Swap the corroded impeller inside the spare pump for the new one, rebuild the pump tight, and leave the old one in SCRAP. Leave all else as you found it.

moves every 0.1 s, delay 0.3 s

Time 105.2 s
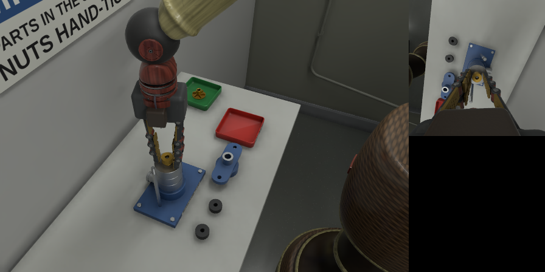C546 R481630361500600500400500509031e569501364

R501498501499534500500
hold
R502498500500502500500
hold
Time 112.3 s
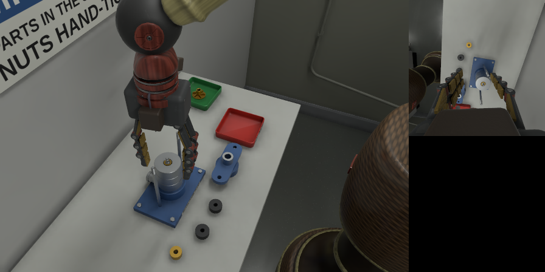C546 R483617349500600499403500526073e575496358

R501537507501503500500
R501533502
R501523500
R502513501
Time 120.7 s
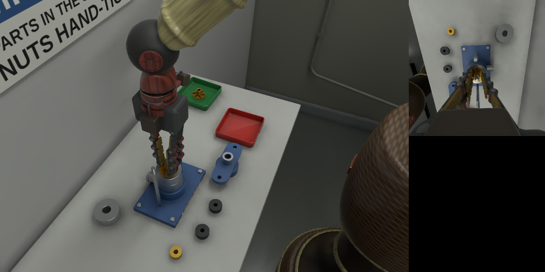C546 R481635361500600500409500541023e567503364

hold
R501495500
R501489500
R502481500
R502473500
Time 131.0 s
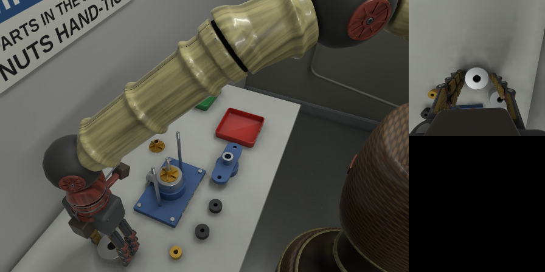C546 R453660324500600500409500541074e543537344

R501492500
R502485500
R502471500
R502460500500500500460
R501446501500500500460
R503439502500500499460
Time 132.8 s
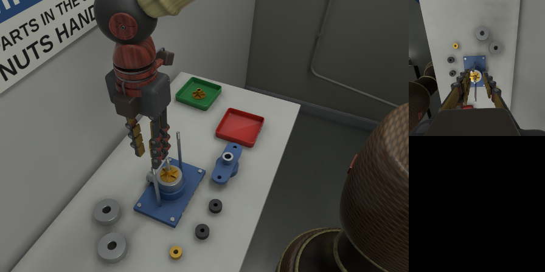C546 R474617353499600499409500541033e570499361

R502536501
R502530500
R502520501
R502512501
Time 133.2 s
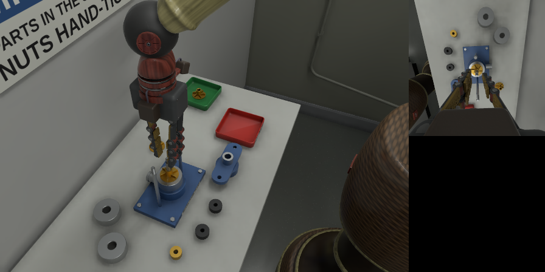C546 R481630361500600499409501541028e569502364

R502504500
hold
R501498500
hold
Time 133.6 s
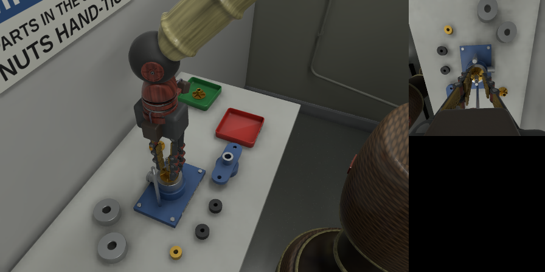C546 R481641362500600500409500541028e565506364

hold
hold
R502498500500500500483
hold
hold
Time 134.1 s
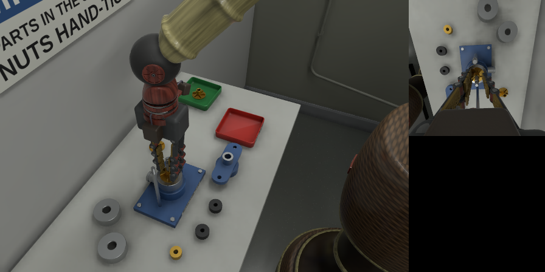C546 R481641362500600500409500541028e565506364

hold
hold
hold
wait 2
R501497500
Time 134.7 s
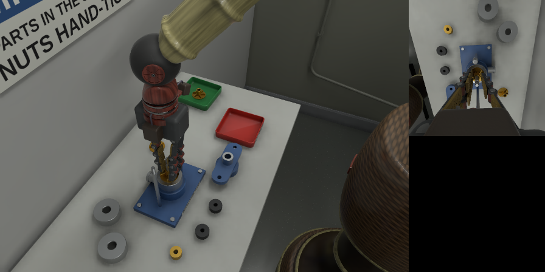C546 R481641361500600500409500541018e565506364

R501492500
R501485500
R502475501
R502469500
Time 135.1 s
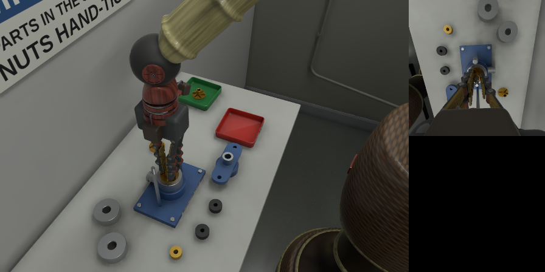C546 R481641361500600500409500541015e565506364

R502466500
R502466500
R502465503
R503463508
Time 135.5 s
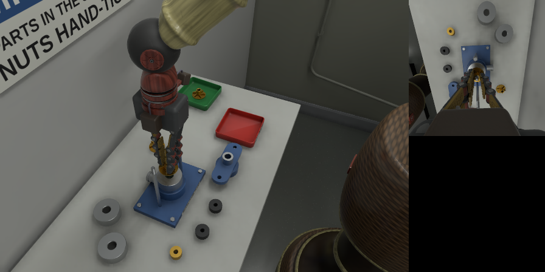C546 R481633362500600500409500541015e568502364

R508469520
R513477533
R518487549500500500500
R521495560
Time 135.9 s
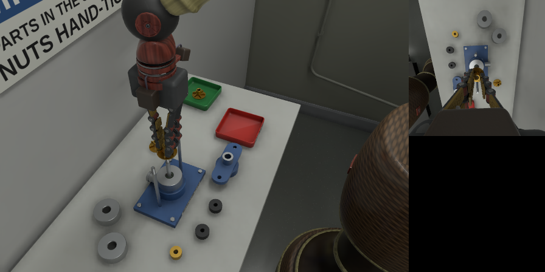C546 R481620363500600500409500541015e574497365

R522504564
R521512560
R518527548
R513542534
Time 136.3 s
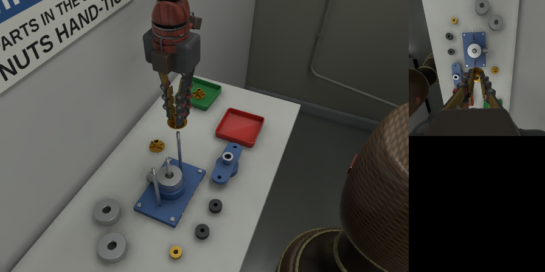C546 R487614380500600499409500541015e580492372

R507556518
R503562507
R502561501
R502553499501500501500
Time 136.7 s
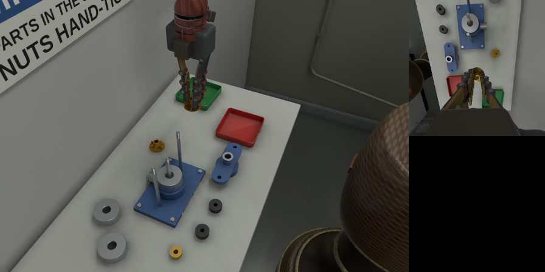C546 R494624401500600499409501541015e579495381

R502540499
R502529499
R501518500
R501512500500500501514
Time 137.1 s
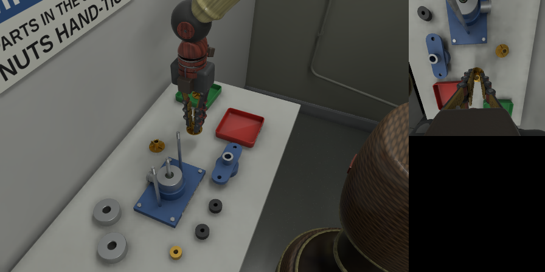C546 R494648403501600500409501541015e569506384

R501505500500500500513
hold
hold
hold
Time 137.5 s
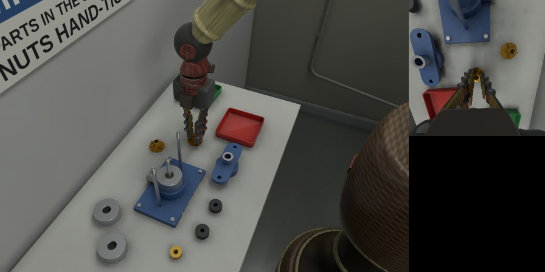C546 R495658403500600500409500541015e565511385

hold
hold
hold
R502492500500500501540
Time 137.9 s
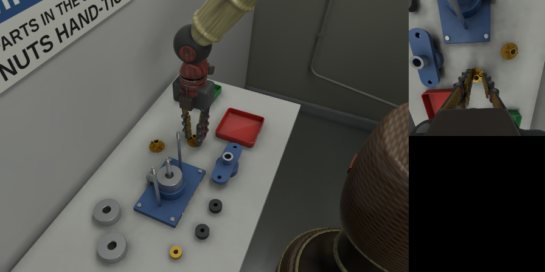C546 R495658402500600500409500541029e565511385

R502485500500500501540
R501472500500500500540
R502462500500500500540
R501448500500500500540
R502440499500500500539
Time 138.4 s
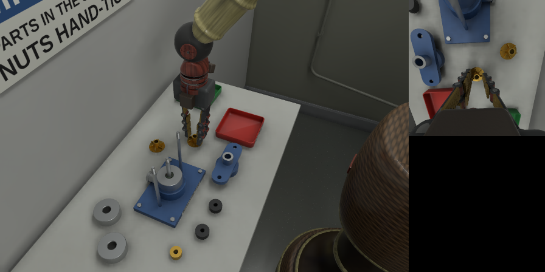C546 R495656402499600500409500541028e566510385

R498437493
R497442485
R491454471
R487468457
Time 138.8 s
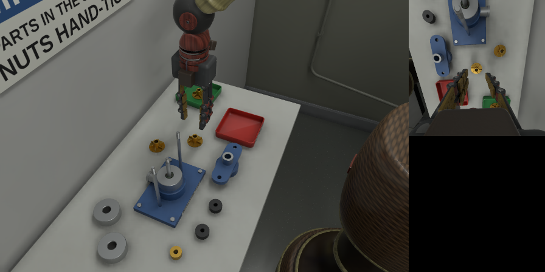C546 R495637402499600500409499541050e574500382

R483484445
R481493440
R482499442
R485503449499500500500
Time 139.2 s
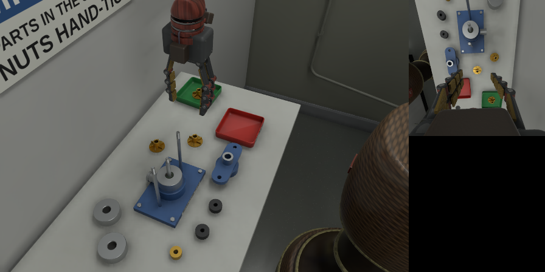C546 R491619392499600501409499541073e580493376

R489513461
R493524474
R497534487
R499537495
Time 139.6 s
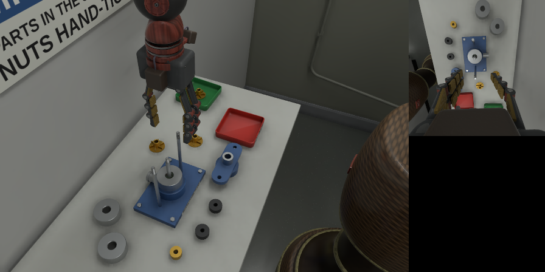C546 R484618371500600501409499541073e575495367

R501538500
R502537501
R502534501
R502530500
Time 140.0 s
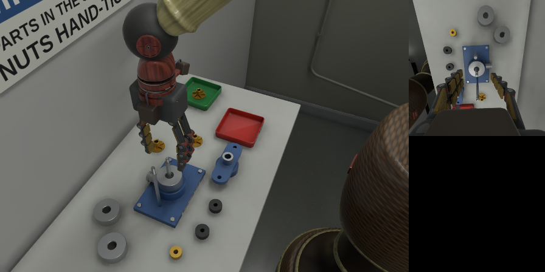C546 R481631361500600501409500541073e569502364

R501520500
R502513500
hold
hold
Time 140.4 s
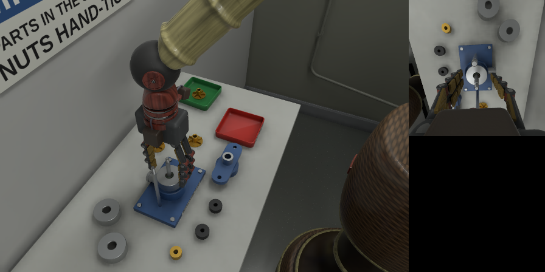C546 R481645362500600500409500541073e563508364

hold
hold
hold
R502499500500500500480
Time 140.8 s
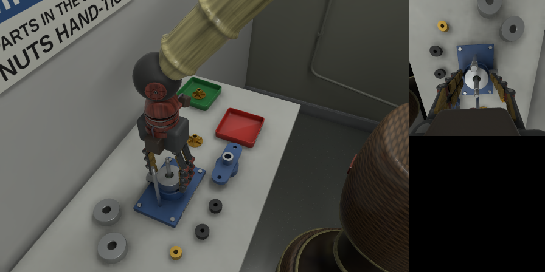C546 R481649361500600500409500541073e562510364

hold
hold
hold
hold
hold
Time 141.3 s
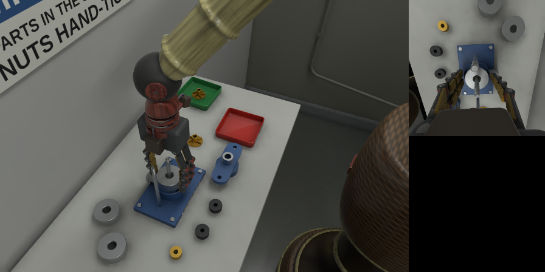C546 R481649361500600500409500541070e562510364

hold
hold
R501495501
R501489501
